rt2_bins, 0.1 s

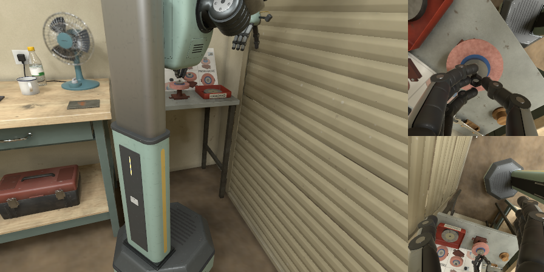R 385 -176 1215, -1 0 -100, -99 16 1, 126, tips 0 -75 145, 23 74 147, 0 74 147, -23 74 147. L 459 278 994, -1 1 -100, -99 -12 1, 16, tips 0 17 144, 23 -6 146, 0 -16 147, -23 -2 145. Base. Camera -644 -625 1326, 75 47 -46, 56 -83 6

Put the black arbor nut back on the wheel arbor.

0 128 128 128 128 128 128 0 128 128 128 128 128 128 128 128 128 128 128 128 128 128 128 128 128 128 254 128 128 128 128 128 128 128 128 128 128 128 128 128 128 128
